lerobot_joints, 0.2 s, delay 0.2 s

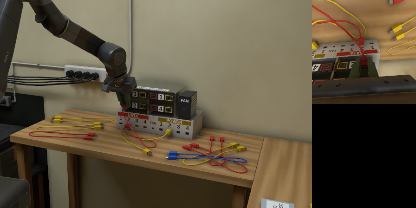R joints 27 36 81 13 37 -26, 581 -303 116, 45 -7 -89, 16 99 0, 16. Torso joints 360. Camera -707 -682 494, 94 19 -27, 20 -98 2
{"j1.pos": 27.1, "j2.pos": 35.9, "j3.pos": 81.3, "j4.pos": 13.2, "j5.pos": 37.4, "j6.pos": -26.4, "grip.pos": 14, "t1.pos": 360.4}

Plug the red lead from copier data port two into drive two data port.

{"j1.pos": 27.0, "j2.pos": 35.8, "j3.pos": 81.4, "j4.pos": 13.1, "j5.pos": 37.5, "j6.pos": -26.4, "grip.pos": 24, "t1.pos": 360.4}
